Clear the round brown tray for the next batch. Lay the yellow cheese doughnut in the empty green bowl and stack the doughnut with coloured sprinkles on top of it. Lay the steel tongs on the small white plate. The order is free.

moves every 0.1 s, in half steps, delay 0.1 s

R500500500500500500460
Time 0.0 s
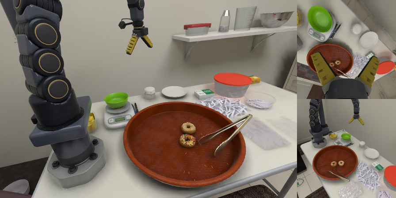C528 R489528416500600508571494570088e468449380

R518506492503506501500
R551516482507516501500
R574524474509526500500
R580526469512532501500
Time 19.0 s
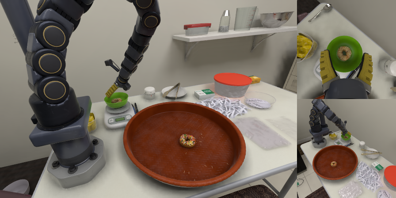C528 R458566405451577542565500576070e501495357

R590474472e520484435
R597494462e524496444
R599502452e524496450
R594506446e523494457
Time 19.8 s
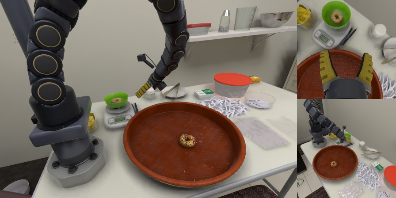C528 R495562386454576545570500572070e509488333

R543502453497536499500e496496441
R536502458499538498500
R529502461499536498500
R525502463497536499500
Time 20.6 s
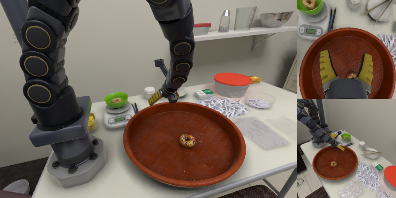C528 R510564367486578561598500522070e504487308

R519502463497536499500
R517502464499536498500
R518506462499538498500
R518508462498538501500
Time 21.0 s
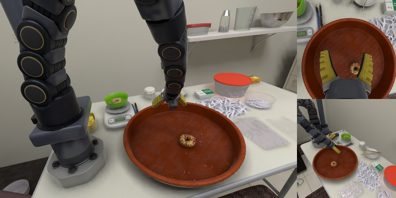C528 R514564360502578562600500498070e501486302

R519512463498536501500
R520516465498536501500
R520520465498538501500
R523526464499538498500
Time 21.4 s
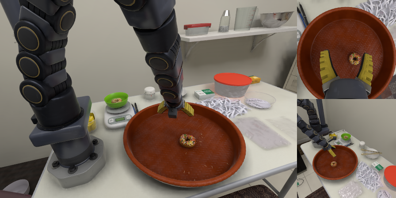C528 R518568351520579557594500466070e497489295

R526532465499536498500
R529540466498536501500
R528544468498532501500
R517528479498518501500
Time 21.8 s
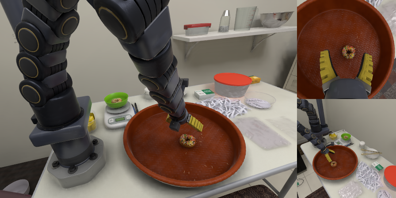C528 R524575345533580551584500445070e496496291

hold
R500502500500502500500
hold
R501504502
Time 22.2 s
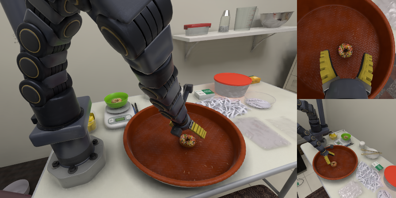C528 R525577343536580548580500440070e496500290

R504522505
R507542510
R507550510
R507548510500500500490
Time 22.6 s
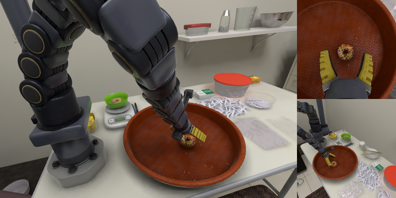C528 R527583344536580548580500440070e498505290

R504542509
R502532505
R501518502
hold
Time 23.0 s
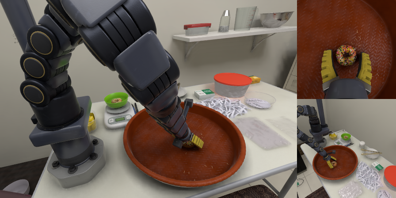C528 R528592346536580549580500440061e499515292

hold
R500498500500500500478
hold
hold
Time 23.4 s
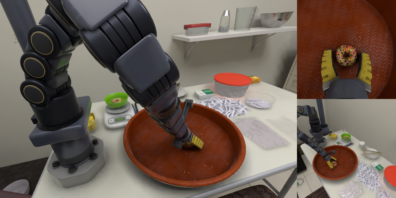C528 R528592346536580549580500441056e499515292

hold
R500496500
R503474501
R503450501
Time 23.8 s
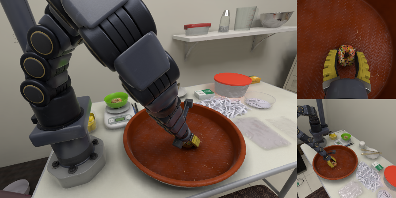C528 R528591346536580549580500441042e499514292

R502438499
R500438500
R498462501
hold
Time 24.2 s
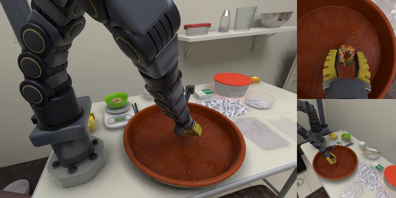C528 R528578346536580548580500441042e499502292

hold
hold
R495476518500492500500
R487456536500482500500
R478462555499474498500
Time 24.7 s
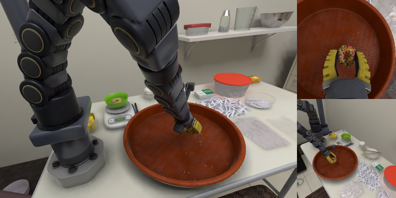C528 R527576347534580549582500442041e499498294

R471476567500466500500
R465486570500462500500
R464492564500462500500
R466494556502462499500
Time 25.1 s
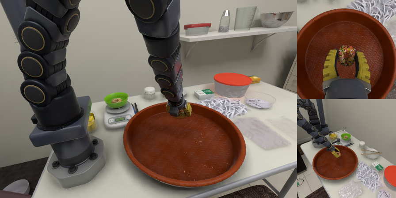C528 R521570360522580556593500463041e502491304

R464494553502462499500
R463494549500462500500
R463492545500462500500
R462492543501462502500
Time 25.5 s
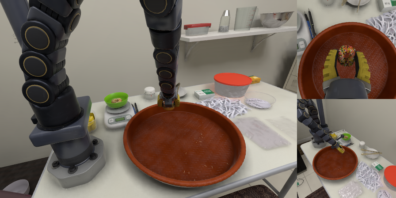C528 R513569372506580560600500491041e505490313

R457494543501462502500e509496540
R459494540500462500500e506498539
R456494539500462500500
R457494536500462500500
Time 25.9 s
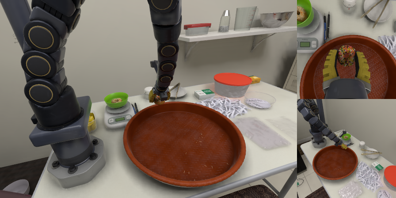C528 R503567382486580558597500523041e507488324

R454494535500462500500
R452492534500462500500
R448492536500462500500
R441492535501462502500
